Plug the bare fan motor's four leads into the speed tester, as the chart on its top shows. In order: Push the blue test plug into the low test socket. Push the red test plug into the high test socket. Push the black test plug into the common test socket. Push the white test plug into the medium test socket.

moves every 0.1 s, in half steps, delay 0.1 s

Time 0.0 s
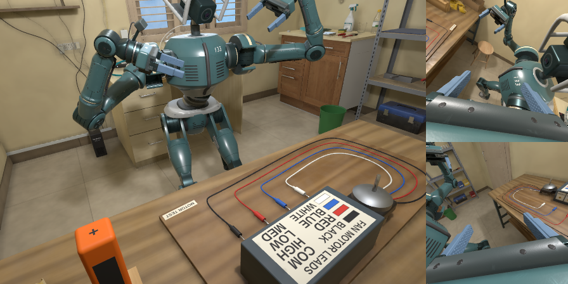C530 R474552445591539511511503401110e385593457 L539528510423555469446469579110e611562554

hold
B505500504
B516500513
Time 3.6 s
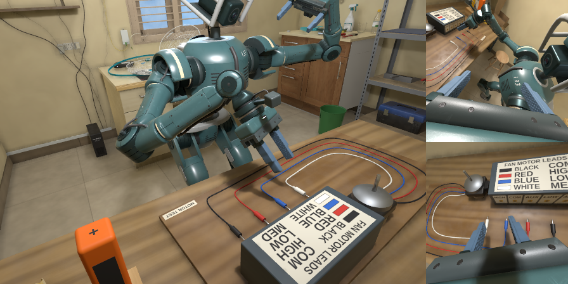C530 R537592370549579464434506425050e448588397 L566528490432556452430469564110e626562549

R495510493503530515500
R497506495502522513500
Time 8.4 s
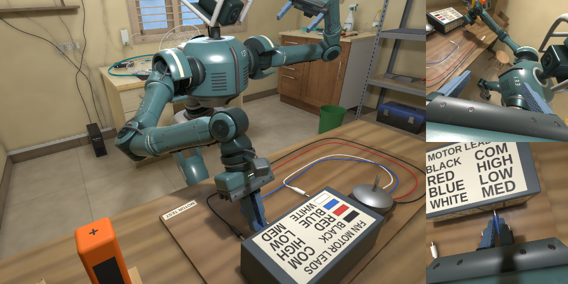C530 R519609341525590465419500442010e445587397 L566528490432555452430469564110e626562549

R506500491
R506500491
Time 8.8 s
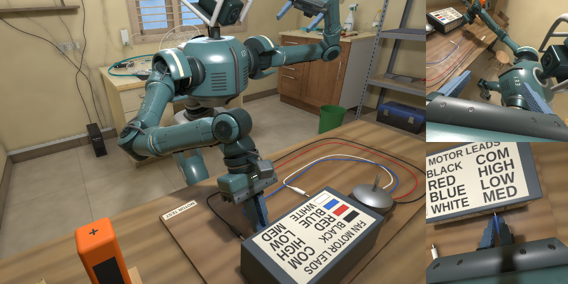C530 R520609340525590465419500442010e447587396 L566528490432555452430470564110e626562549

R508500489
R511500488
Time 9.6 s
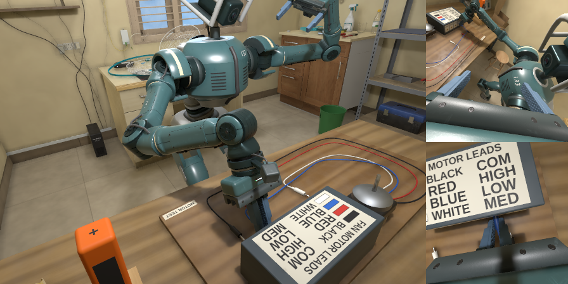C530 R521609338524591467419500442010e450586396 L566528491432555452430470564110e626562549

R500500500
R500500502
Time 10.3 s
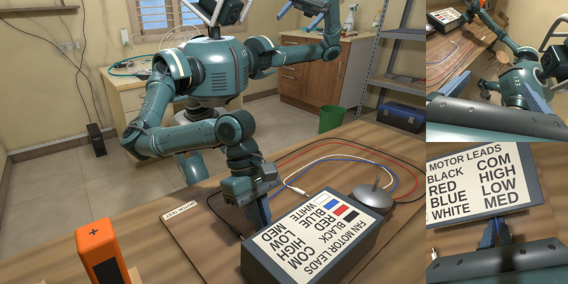C530 R521609338525590465419500442017e448587396 L566528490432555452430469564110e626562549

R500496500
R494478509
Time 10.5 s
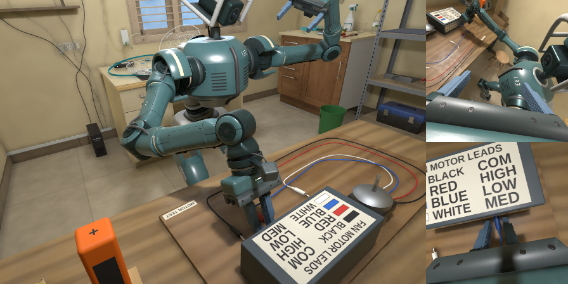C530 R521609338525590465419500442026e448587396 L566528490432555452430469564110e626562549

R487460524
R488464553
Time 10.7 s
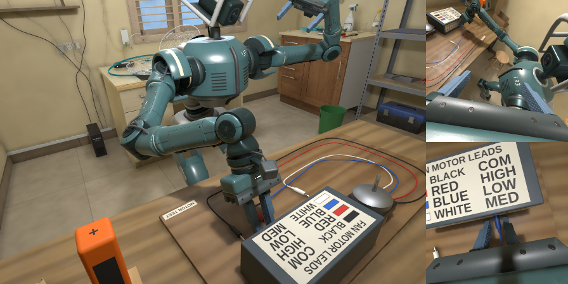C530 R520606340525590465419500442026e447585396 L566528490432555452430469564110e626562549

R491480578
R492498582
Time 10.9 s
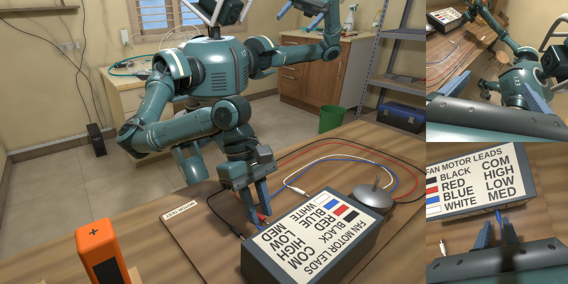C530 R519602347525590465419500442026e443586397 L566528490432555452430469564110e626562549

R496510575
R498512555
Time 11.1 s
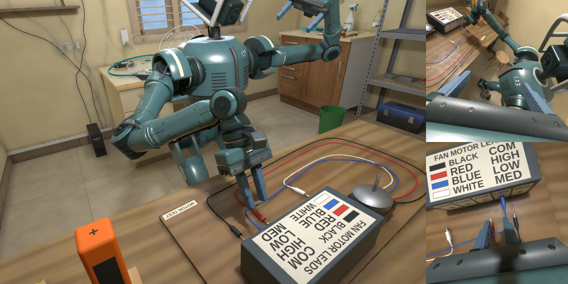C530 R518602356525590464419500442026e440587398 L566528490432555452430469564110e626562549

R498510532
R501508516
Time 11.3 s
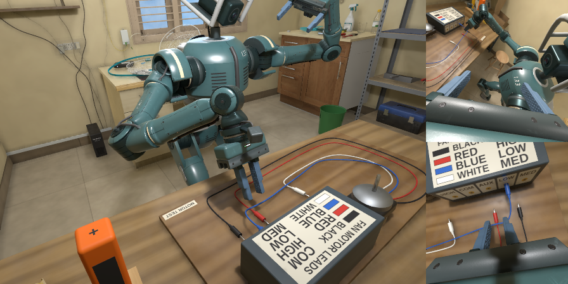C530 R518604361525590464419500442026e439588398 L566528490432555452430469564110e626562549

R500504508
hold
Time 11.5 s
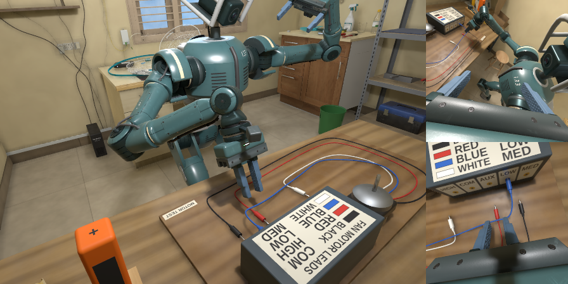C530 R518604362525590465419500442026e439588398 L566528490432555452430469564110e626562549

hold
hold
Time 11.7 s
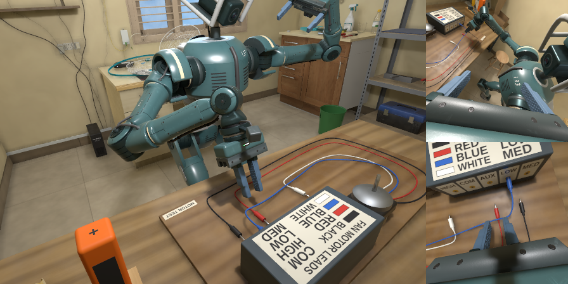C530 R518604362525590465419500442026e439588398 L566528490432555452430469564110e626562549

R513512484500500500495
R524524470
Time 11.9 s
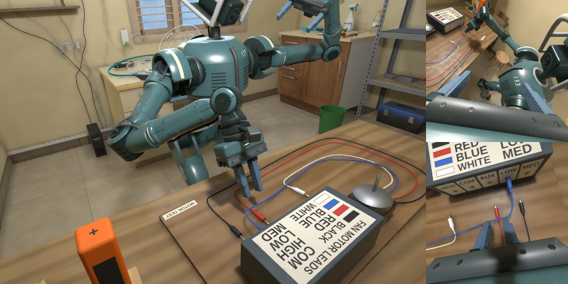C530 R519605361525590465419500442022e440589398 L566528490432555452430470564110e626562549

R522538472
R514548482500500500500
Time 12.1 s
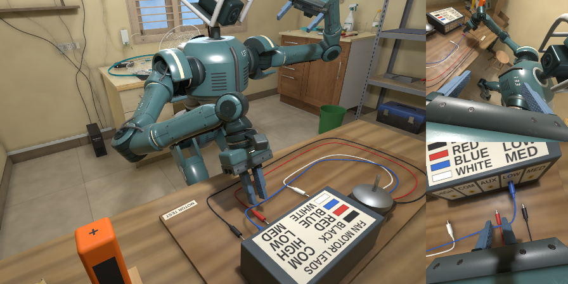C530 R522609358525590465419500442021e442590398 L566528490432555452430469564110e626562549

R505546495
R497536504
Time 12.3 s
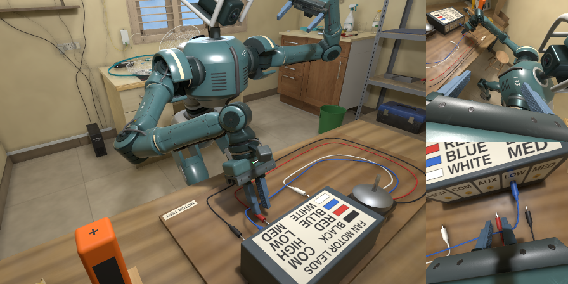C530 R522615357525590465419500442021e442592399 L566528490432556452430469564110e626562549

R494520509
R495510507
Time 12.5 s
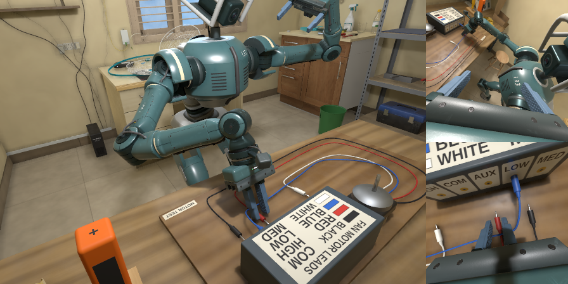C530 R522617358525590465419500442021e441593399 L566528490432555452430469564110e626562549

R497504504
hold
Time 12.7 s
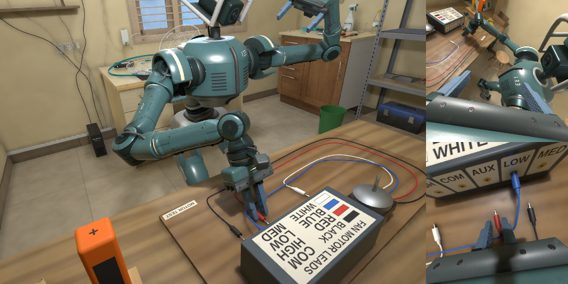C530 R521618358525590465419500442021e440593400 L566528490432555452430469564110e626562549

hold
R500500502500500500479
hold
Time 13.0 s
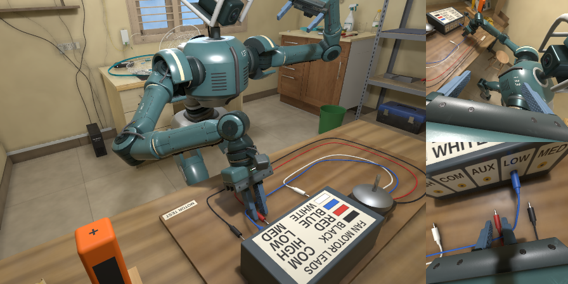C530 R521618358525590465419500442021e440593400 L566528490432555452430469564110e626562549

hold
hold
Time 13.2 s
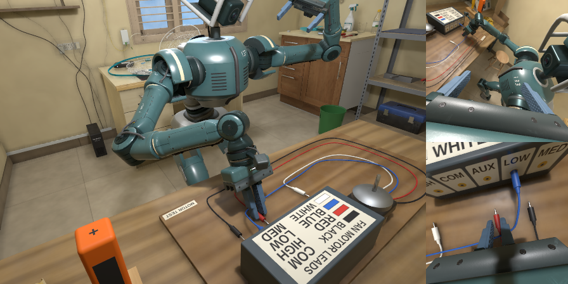C530 R521618358525590465419500442011e440593400 L566528490432555452430469564110e626562549

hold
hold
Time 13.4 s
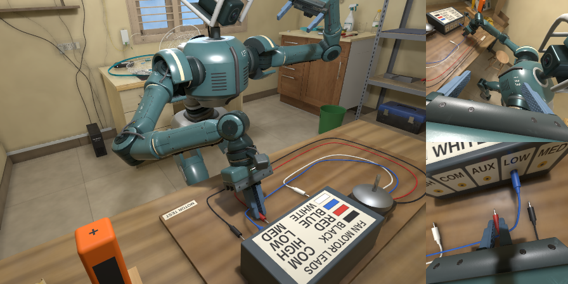C530 R521618358525590465419500442010e440593400 L566528490432555452430469564110e626562549

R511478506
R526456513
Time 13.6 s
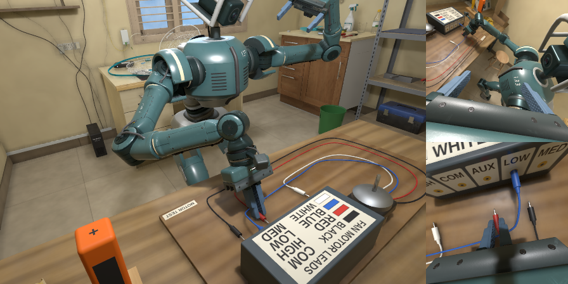C530 R522616359525590465419500442010e441592399 L566528490432556452430469564110e626562549

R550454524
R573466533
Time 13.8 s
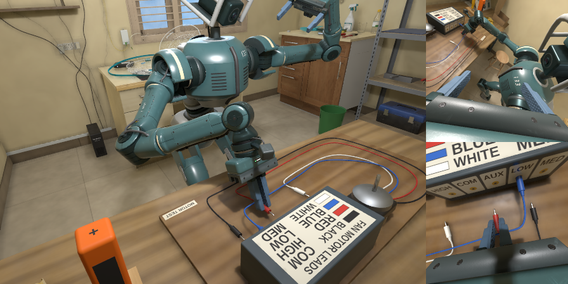C530 R527611361525590465419500442011e447591398 L566528490432556452430469564110e626562549

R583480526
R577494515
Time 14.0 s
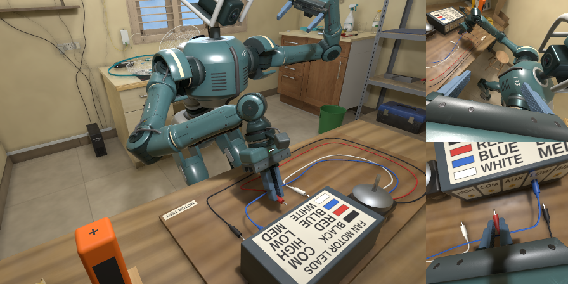C530 R537608365525590465419500442011e456590397 L566528490432556452430469564110e626562549

R555502502
R532504492
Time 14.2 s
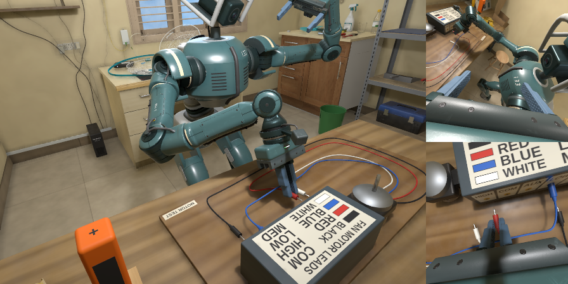C530 R543608365525590465419500442010e462589397 L566528490432555452430469564110e626562549

R514504491
R505504493500502500500
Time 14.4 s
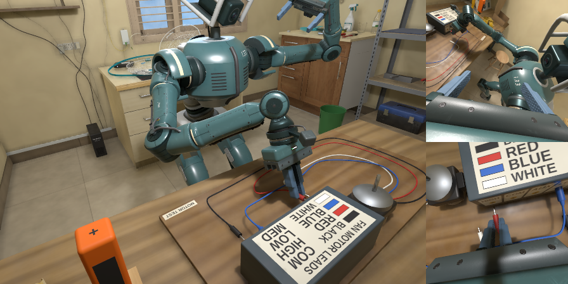C530 R545609364525590465419500442010e464589397 L566528490432556452430469564110e626562549

R503502496
R502500498
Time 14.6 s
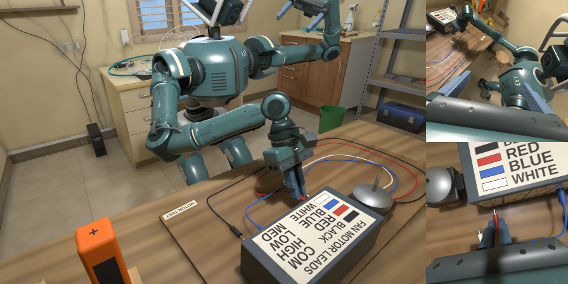C530 R545609363524590465418500443010e464589397 L566528490432555452430469564110e626562549

hold
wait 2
R502500498
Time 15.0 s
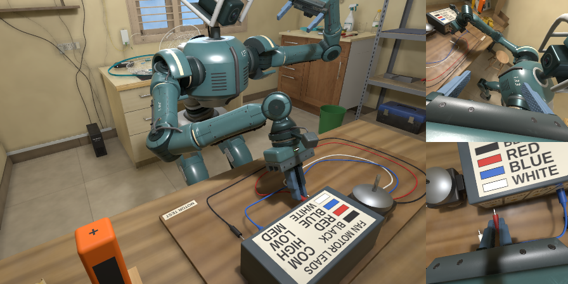C530 R545609363525590465418500443010e464589397 L566528490432555452430469564110e626562549

R505500495
R505500493
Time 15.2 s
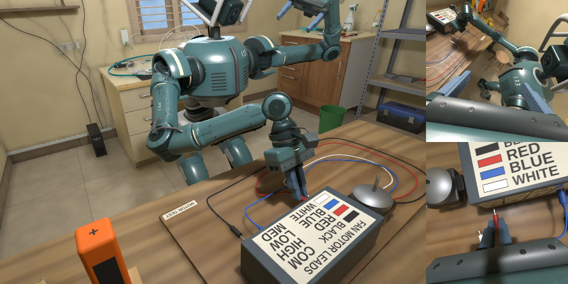C530 R546609363525590465418500443010e465589397 L566528490432555452430469564110e626562549

R505500493
R505500493
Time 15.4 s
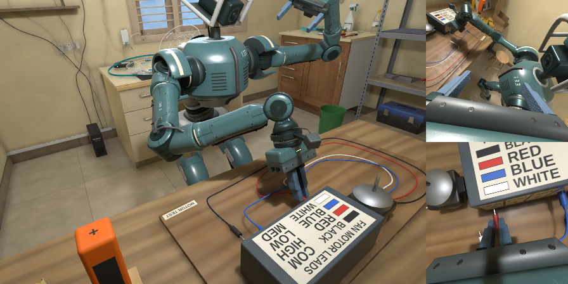C530 R546609362525590465418500443010e465589397 L566528490432555452430469564110e626562549

R506500491
R504500491
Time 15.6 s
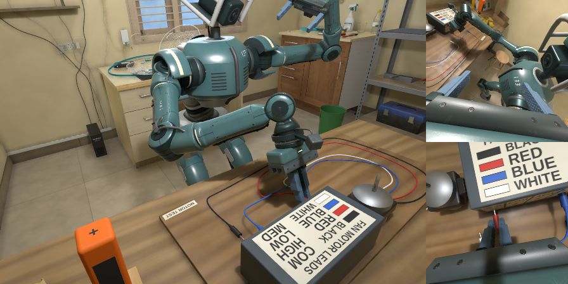C530 R547609361524591465418500443010e466588397 L566528490432555452430469564110e626562549

R506498491
R506498491
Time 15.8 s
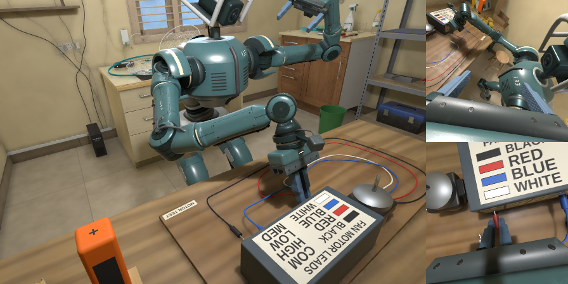C530 R547609361524591466418500443010e467588397 L566528490432555452430470564110e626562549

R508498489
R509498487
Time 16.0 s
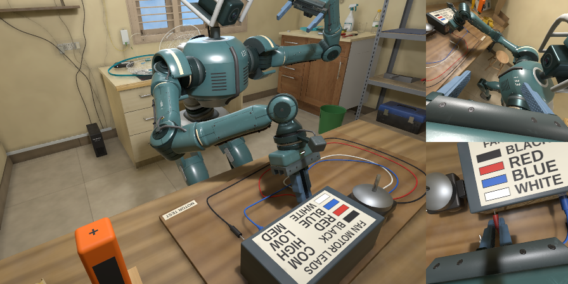C530 R548609360524591466418500443010e467588397 L566528490432555452430470564110e626562549

R509498487
R511498486
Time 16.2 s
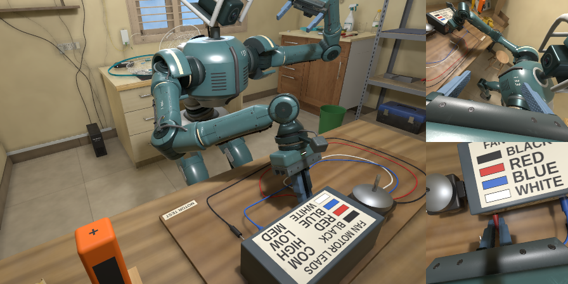C530 R548609360523591466418500442010e468588397 L566528490432555452430470564110e626562549

R512498482
R512498482
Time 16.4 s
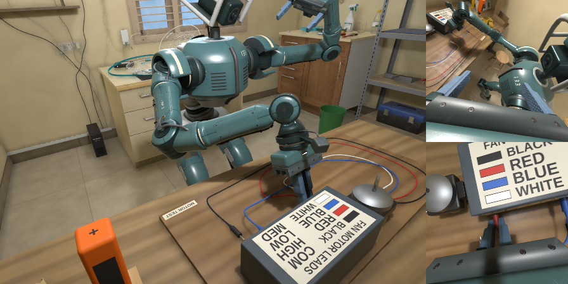C530 R548609359523592467418500442010e469587397 L565528491432555452430470564110e626562549

R509500483
hold
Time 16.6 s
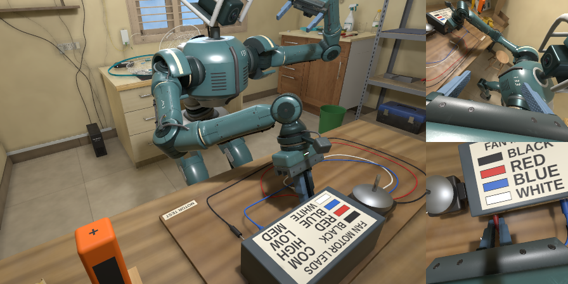C530 R549609359523591467418500442010e469587397 L566528491432555452430470564110e626562549

hold
R501500494
R496500501
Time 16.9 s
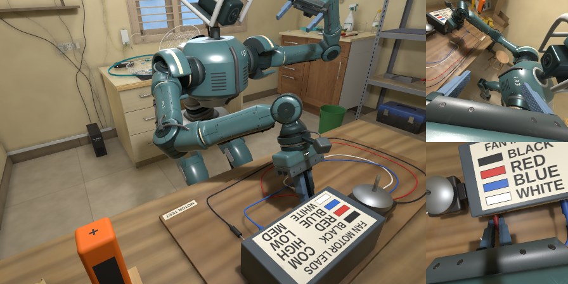C530 R549609359524591466418500442010e469587397 L566528490432555452430470564110e626562549

R495500503496500497500
hold
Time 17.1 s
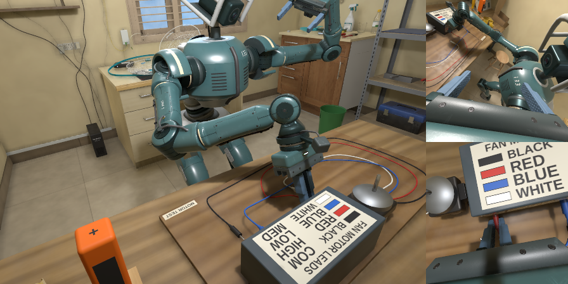C530 R549609359525590465418500442010e468588397 L566528490432555452430469564110e626562549

hold
R498500500504500503500
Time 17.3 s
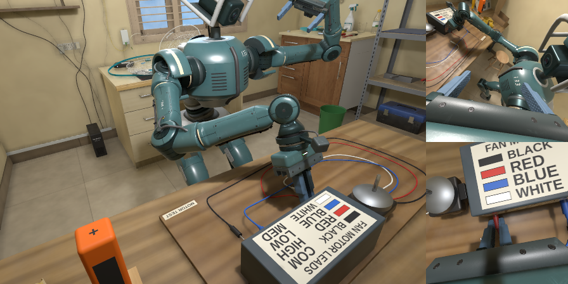C530 R549609359525590465418500442010e468588397 L566528490432555452430469564110e626562549

R501500496506500503500
R503502493
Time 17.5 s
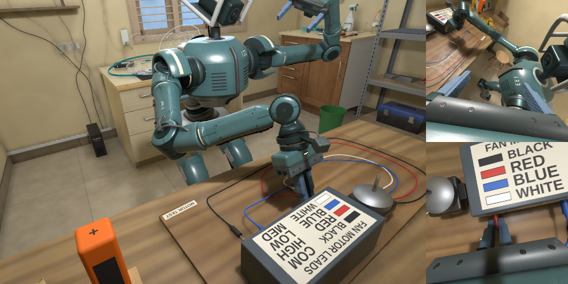C530 R549609359524591467419500442010e469587397 L566528490432555452430470564110e626562549

R506504489
R509504485
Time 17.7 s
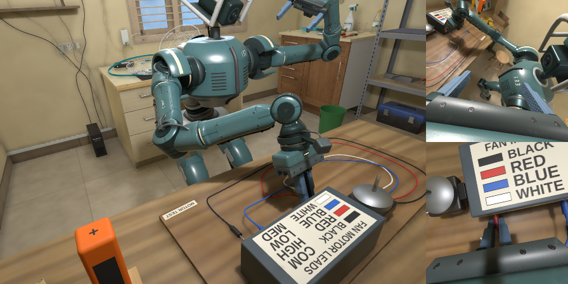C530 R549609359523592468419500442010e469587397 L566528491432555452430470564110e626562549

R510504482
R509504483
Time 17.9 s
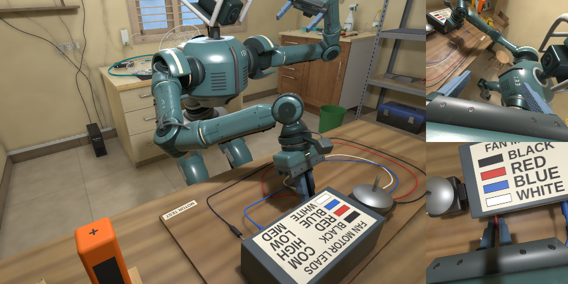C530 R549609358523592469419500442010e470586397 L565528491432555452430470564110e626562549

hold
hold
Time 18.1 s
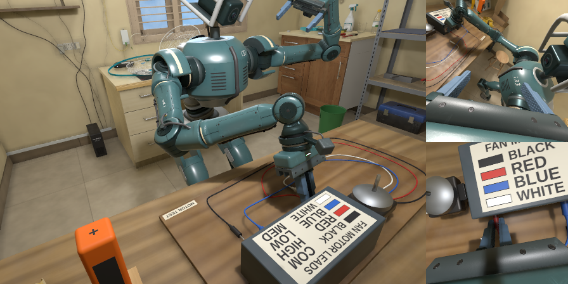C530 R549609358523592469419500442010e470586397 L565528491432555452430470564110e626562549

hold
R502502492
R496502501e489514502
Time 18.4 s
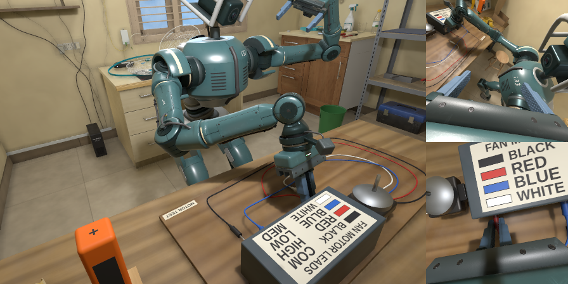C530 R549609358523592469419500442010e470586397 L566528490432555452430470564110e626562549

R495500503
R495500503
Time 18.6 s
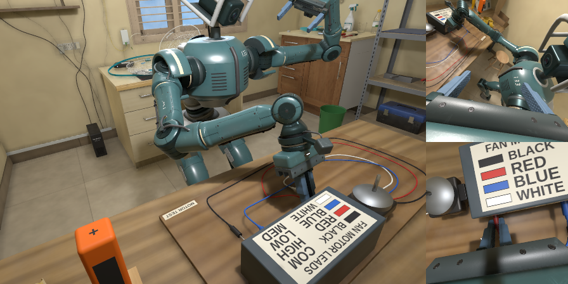C530 R549609358524591467419501442010e469588397 L566528490432555452430469564110e626562549

hold
hold
R498500502502500502516
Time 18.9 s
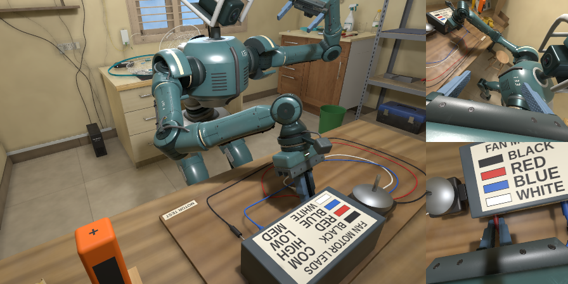C530 R549609358524591467419501442010e469588397 L566528490432555452430469564110e626562549

hold
hold
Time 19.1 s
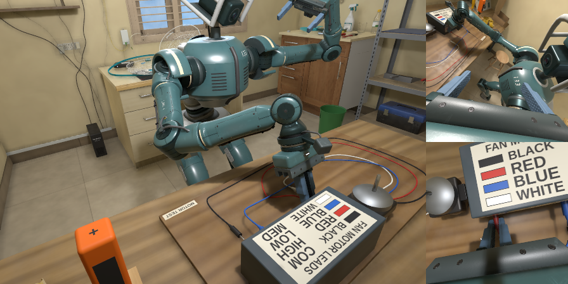C530 R549609358524592468419500442015e469588397 L566528490432555452430469564110e626562549

R498496500
R493478507
